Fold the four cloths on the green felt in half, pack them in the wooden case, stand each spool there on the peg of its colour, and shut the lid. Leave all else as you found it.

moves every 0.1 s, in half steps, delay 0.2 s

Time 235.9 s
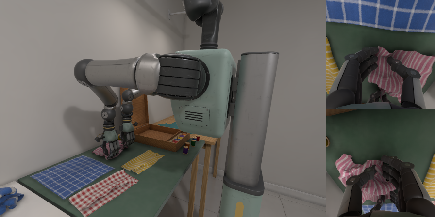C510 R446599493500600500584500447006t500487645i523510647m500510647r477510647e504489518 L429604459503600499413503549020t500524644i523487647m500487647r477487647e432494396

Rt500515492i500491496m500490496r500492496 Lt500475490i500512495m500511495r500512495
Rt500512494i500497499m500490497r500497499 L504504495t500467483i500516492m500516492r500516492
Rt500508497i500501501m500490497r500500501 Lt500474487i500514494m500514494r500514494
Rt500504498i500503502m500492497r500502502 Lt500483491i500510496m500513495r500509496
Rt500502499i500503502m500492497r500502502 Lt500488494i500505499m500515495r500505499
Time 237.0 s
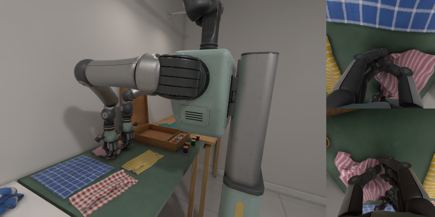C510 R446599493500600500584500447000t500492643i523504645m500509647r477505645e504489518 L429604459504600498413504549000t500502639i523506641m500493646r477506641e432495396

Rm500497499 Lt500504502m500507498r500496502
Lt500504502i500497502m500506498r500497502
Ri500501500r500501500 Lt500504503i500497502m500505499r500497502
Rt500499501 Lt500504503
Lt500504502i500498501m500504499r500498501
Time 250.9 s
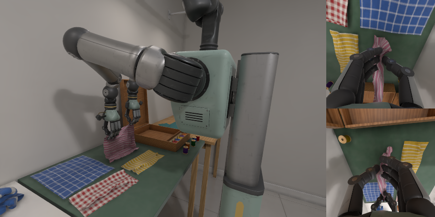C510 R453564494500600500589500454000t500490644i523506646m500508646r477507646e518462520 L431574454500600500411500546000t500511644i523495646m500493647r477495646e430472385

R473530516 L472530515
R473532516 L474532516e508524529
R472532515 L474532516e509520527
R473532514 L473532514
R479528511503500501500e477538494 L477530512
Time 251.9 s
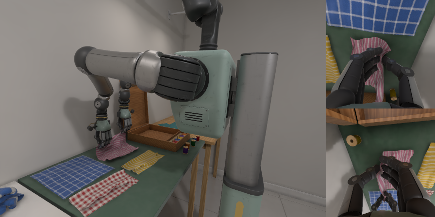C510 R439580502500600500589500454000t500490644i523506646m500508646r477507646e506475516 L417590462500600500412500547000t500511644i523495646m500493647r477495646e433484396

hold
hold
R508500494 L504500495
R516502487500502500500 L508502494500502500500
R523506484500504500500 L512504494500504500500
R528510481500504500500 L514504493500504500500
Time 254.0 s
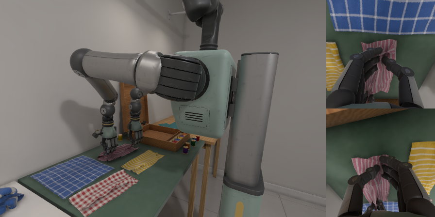C510 R460596489500600500584500446000t500490644i523506646m500508645r477507646e512485523 L428598457500600500416500554000t500511644i523495646m500493647r477495646e431487392

R505512497 L501512497
L502506499
R501500497
hold
hold
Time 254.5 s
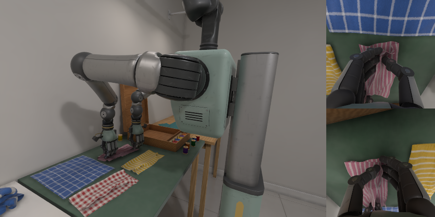C510 R461601488500600500584500446000t500490644i523506646m500508645r477507646e511486523 L427602457500600500416500554000t500511644i523495646m500493647r477495646e431489393

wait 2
Rt500495500i500506500m500505501r500505500 Lt500502501i500498501m500499500r500498501
Rt500491500i500510500m500510501r500509500 Lt500508501i500489501m500491500r500490501
Rt500487500i500512500m500514501r500511500 Lt500516501i500481501m500482500r500481501
Rt500488500i500512500m500512500r500512500 Lt500517500i500481500m500481500r500481500
Rt500489500i500512500m500511500r500512500 Li500486500m500486500r500485500
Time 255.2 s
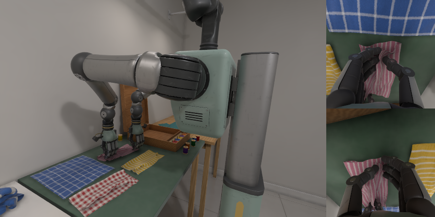C510 R461601488500600500584500446011t500485644i523513646m500514646r477513646e511486523 L428602457500600500416500554008t500515645i523490647m500489647r477490647e431489393

Rt500491500i500510500m500508500r500510500
Lt500503500
hold
hold
hold
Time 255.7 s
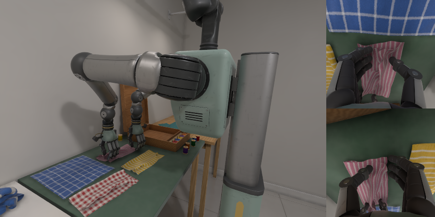C510 R461601488500600500584500446038t500471645i523527646m500527646r477527646e511486523 L428602457500600500416500554039t500530645i523473647m500472647r477472647e431489393

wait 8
R501496497 L501496497
R501492497 L501492497
R502486499 L501486497
R502480499 L503480496
R501474497 L501474497
R501468497 L502468499
R502466499 L502464499
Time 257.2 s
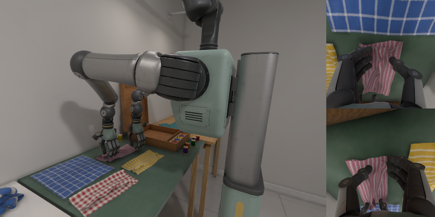C510 R461598488500600500584500446039t500471645i523528646m500528646r477528646e511485523 L428600456500600500416500554040t500530645i523473647m500472647r477472647e431488393

R502468499 L501468497
R503476496 L501478497
L501488497
hold
hold
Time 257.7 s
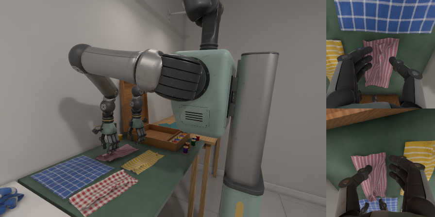C510 R461591488500600500584500446039t500471645i523528646m500528646r477528646e513480524 L428592456500600500416500554040t500530645i523473647m500472647r477472647e430483391

hold
R502498499
B500500501
B503499510
B507497527
B511494545
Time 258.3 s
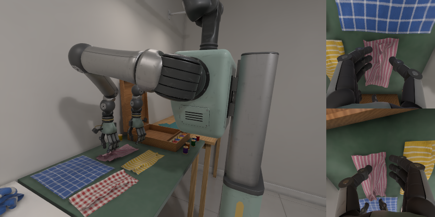C510 R461590488500600500584500446039t500471645i523528646m500528646r477528646e513480524 L427591456500600500416500554040t500530645i523473647m500472647r477472647e430482391

B514493556
L499500498 B515493560
B514493555
B511494545
B506497528
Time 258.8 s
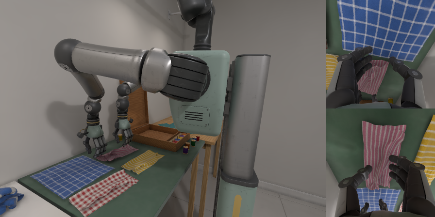C510 R440591475500600500593500463039t500471645i523528646m500528646r477528646e488480521 L413592438500600500407500537040t500530645i523473647m500472647r477472647e429483376

B502499511
hold
hold
hold
hold
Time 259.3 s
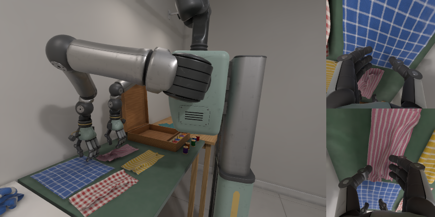C510 R434590469500600500595500469039t500471645i523528646m500528646r477528646e475480518 L410591430500600500405500531040t500530645i523473647m500472647r477472647e429482368

hold
hold
hold
R494500488500502500500t500497500i500503500m500503500r500503500 L495500487500502500500t500502500i500498500m500498500r500499500
R484502473500504500500t500493500i500507500m500507500r500506500 L486502473500504500500t500505500i500494500m500495500r500495500
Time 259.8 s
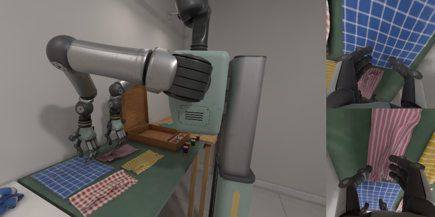C510 R434590470500600500595500469039t500471645i523528646m500528646r477528646e475480518 L409592430500600500405500531040t500530645i523473647m500472647r477472647e429483368

R473504457500508500500t500490500i500510500m500510500r500509500 L477504460500508500500t500509500i500491500m500491500r500492500
R467504449500510500500t500489500i500511500m500511500r500511500 L472504451500510500500t500511500i500489500m500489500r500489500
R468504447500508500500t500491500i500509500m500509500r500509500 L472504449500508500500t500510500i500490500m500490500r500490500
R468504447500508500500 L473504448500508500500
R466504448500510500500 L473504448499510498500
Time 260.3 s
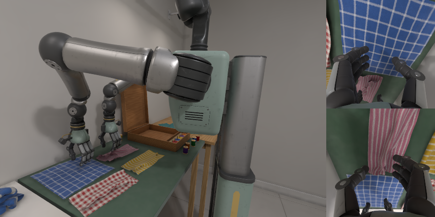C510 R427592460501600500593499463060t500461645i523538646m500538647r477538646e469482511 L404593422500600500407500536058t500538645i523463647m500463647r477463647e428482363

R466504448500510500500 L472504449499510498500
R466504448500508500500 L472504449500510500500e495518464
R467506449498508501500 L472504451500510500500e496516466
R472504454498508501500 L475504457500508500500t500501500
R476502463500508500500 L480502465500506500500e499508485
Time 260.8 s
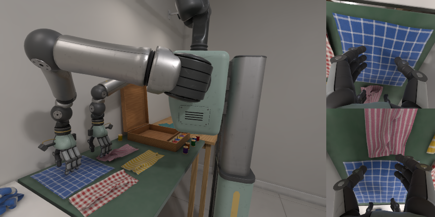C510 R418593446501600500590499456067t500457645i523542646m500542646r477541646e461486496 L396594408501600500411501545067t500543645i523458647m500458647r477458647e427483353

R484502474500506500500 L486502473500504500500e498516488
R488502481 L492502480500504500500e498518488
L497500490
R501498497
hold
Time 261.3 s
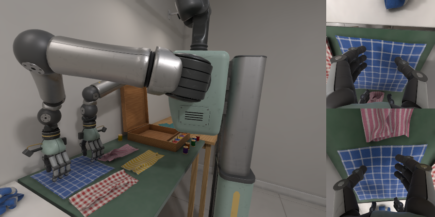C510 R412595437502600499587498451067t500457645i523542646m500542646r477541646e458490486 L391596399502600500413502549067t500543645i523458647m500458647r477458647e427486346

L503496501
hold
hold
hold
L501498502
hold
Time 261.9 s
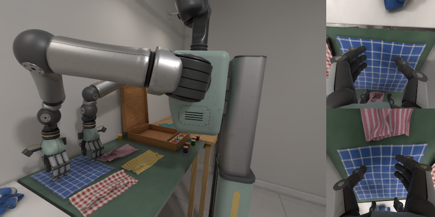C510 R412594437502600499587498451067t500457645i523542646m500542646r477541646e458489486 L391595399502600500413502549067t500543645i523458647m500458647r477458647e427486346

hold
hold
R504504503500502500500 L504504500
R507510505 L505510502
R510516506500504500500 L504514503
R509520504500504500500 L503518501
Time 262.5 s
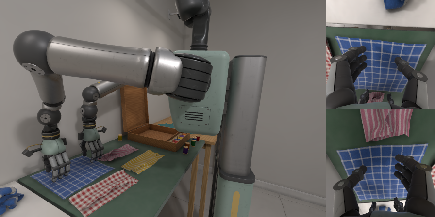C510 R412595437502600499587498451067t500457645i523542646m500542646r477541646e458490486 L391596400502600500413502549067t500543645i523458647m500458647r477458647e427486346

R509522504500504500500 L504522500
R506520503500504500500e498512496 L504522500
R503518501e496510493 L503518501
R502514499e496510493 L503514501
R503512501 L502510499
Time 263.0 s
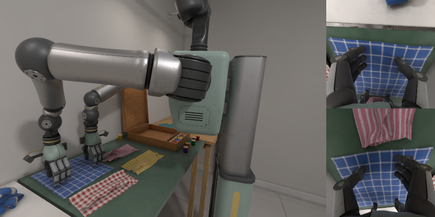C510 R414601439502600499585498447067t500457645i523542646m500542646r477541646e458493487 L391602400502600499413502549067t500543645i523458647m500458647r477458647e426490348

R503508501 L502508499
hold
hold
R503500501
hold
hold
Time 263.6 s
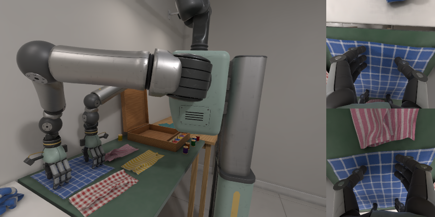C510 R414603438502600499585498448067t500457645i523542646m500542646r477541646e457495486 L391604400501600500413501549067t500543645i523458647m500458647r477458647e426491348

Rt500499500 L502502499498500496500i500500499
L502502499497500495500t500501500
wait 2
Rt500499500 Li500500501
Rt500499501
Lt500502500
hold
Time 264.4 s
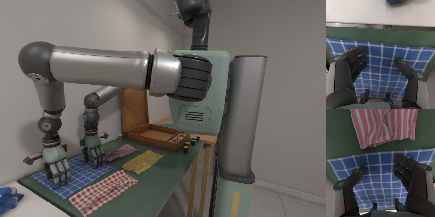C510 R414603438502600499585498448068t500456645i523542646m500542646r477541646e457495486 L391604400503600499413503549067t500543645i523458647m500458647r477458647e426491349

Rt500501500i500498500m500498500r500498500 Lt500499501i500501500m500502500r500501500
Rt500505500i500495500m500495500r500495500 Lt500495501i500505500m500505500r500505500
Rt500509499i500491500m500491500r500491500 Lt500491501i500508500m500509500r500508500
R502502499t500512500i500489500m500489500r500489500 Lt500488500i500511500m500511500r500511500
Rt500512500i500488500m500488500r500488500 Lt500488500i500512500m500511500r500512500
Rt500512500i500488500m500488500r500488500 Lt500501500i500512500m500511500r500512500
Rt500512500i500490500m500489500r500495500 Lt500498499i500501499m500501499r500501499
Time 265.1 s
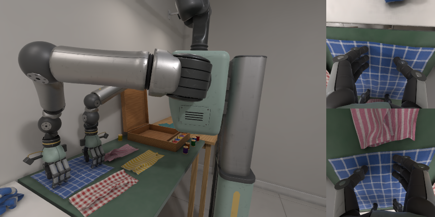C510 R414603439501600499585498448057t500462645i523534646m500536647r477534646e457495486 L390603400502600499413502549056t500540646i523465647m500466647r477465647e426491349

Rt500511500i500496500m500495500r500495500 Lt500488498i500504499m500504499r500504499
Rt500506500i500497500m500495500 L505504497t500475493i500509497m500509497r500509497
Rt500501499i500500501m500499500r500500501 Lt500464487i500516495m500517495r500516495
Rt500513496i500493499m500493498r500494499 Lt500467486i500517495m500517495r500517495
Rt500524491i500488496m500487496r500488496 Lt500478490i500514496m500514496r500514496
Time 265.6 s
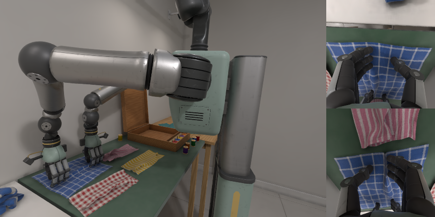C510 R413603439501600499585499447032t500473645i523523646m500523647r477523646e457494486 L391604400503600499413503549035t500529644i523476646m500476646r477476646e426492349

Rt500525490i500487496m500486496r500487496 Lt500516509i500492504m500491504r500492504
Rt500515495m500491498r500491498 Lt500519510m500489505
Rt500502500i500497500m500497500r500497500 Lt500520509
Rt500496504i500500502m500499501r500501502
Rt500494504i500502502m500500501r500502502 Lt500506503i500497501m500497501r500496501
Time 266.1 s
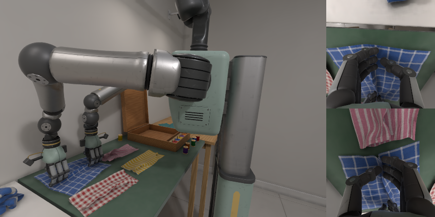C510 R414604438502600499585498448000t500495638i523510643m500511644r477511643e457495486 L391604400503600499413504549011t500512641i523484645m500483645r477484645e426492350

Rt500493504i500502502r500502502 L502498499t500506503m500497501
Rm500501501 Lt500506503m500497501
Rt500493504i500505502m500504502r500504502 Lt500506502m500498500
Rt500491503i500510502m500508502r500509502 Lt500506502m500500499r500498501
Rt500489502i500513501m500510501r500512501 L501502502t500506502m500501500
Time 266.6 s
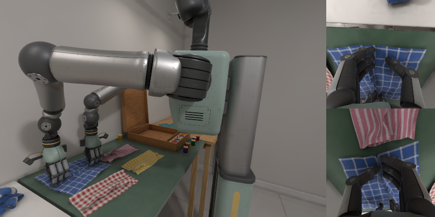C510 R414604438502600499585498448006t500488642i523511645m500512645r477512645e457495486 L391604400503600499413504549024t500520644i523479647m500479647r477479646e426491349

Rt500489502i500512501m500509501r500512501 Lt500506502
Rt500490501i500509500m500507500r500509500
Rt500491501i500503500m500502500r500503500 Lt500507502
Rt500492501i500499500 Lr500499500
Rt500493501i500497500m500498500r500497500 Lt500507501
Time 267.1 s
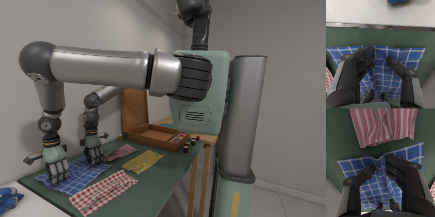C510 R414603438502600499585498448026t500479644i523525647m500523647r477525647e457495486 L391603400503600499413504549024t500521645i523479647m500479647r477478647e426491350

Ri500497500r500496500
Ri500497500 Lt500507501
Ri500497500
Rt500496502 Lr500499500
Rt500497502
hold
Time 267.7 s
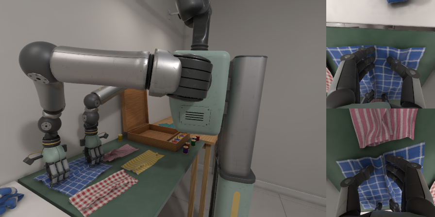C510 R414603438502600499585498448028t500475644i523522647m500521647r477522647e457495486 L391603400503600499413504549026t500523645i523479647m500479647r477479647e426491350

Rt500497502
Rt500500501i500498500m500498500r500498500 Lt500507502i500498500m500497500r500496500
R501504502499496498500t500505500i500495500m500495500r500495500 L502496499501496502500t500512501i500494500m500494500r500492500
R502504499499492498500t500506500r500495500 L504492498500494504500t500517501i500491500m500491500r500487500
Ri500495500m500495500r500495500 L506486499499496503500t500515500i500489500m500489500r500486500
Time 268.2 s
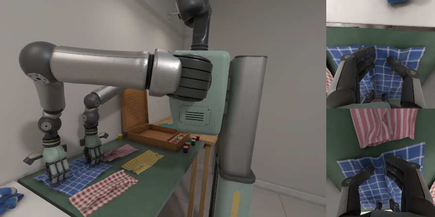C510 R414603438501600499585499448027t500476645i523520647m500521647r477521647e457494486 L391603400503600499413504549027t500524645i523478647m500479647r477479646e426491350

R505502497t500505500i500495500m500495500r500495500 L509482500t500509499i500489500m500488500r500489500
Rt500501500i500495500m500495500r500495500 L511484499t500506499i500488500m500488500r500491500
Ri500495500m500495500r500495500 L512488496t500507499i500488500m500488500r500491500
Rt500509497i500497499m500496499r500496499 L512492496t500509500i500488500m500488500r500490500
R504500500t500522491i500491496m500491496r500490496 L513496495t500507500
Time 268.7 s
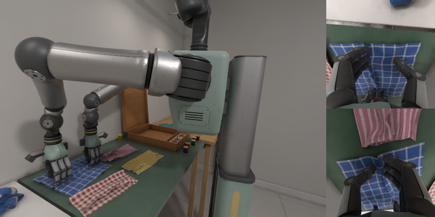C510 R413603438502600499587498450015t500481645i523512647m500513647r477513647e457494486 L392600400501600499412502547059t500541645i523464647m500464647r477462647e426489347

Rt500532483i500485493m500485493r500485493 L512498496
Rt500527484i500486493m500486493r500486493 L508498498
Rt500521488i500491496m500486494r500491496 L506498499
Rt500516492i500498500m500485495r500497500
Rt500511494i500502502m500485495r500501501
